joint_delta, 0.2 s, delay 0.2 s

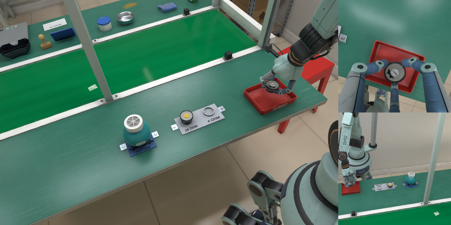R joints 47 8 141 67 22 16, 261 -226 66, 32 -2 -95, -54 -83 -16, 37, tips 0 -24 145, 22 12 145, -25 14 146. Torso joints 162. Base. Camera 57 443 709, 48 -41 -78, -72 -69 -8

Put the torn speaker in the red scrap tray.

R483551504650477355485t500514494i481492492m524486487 B500500500
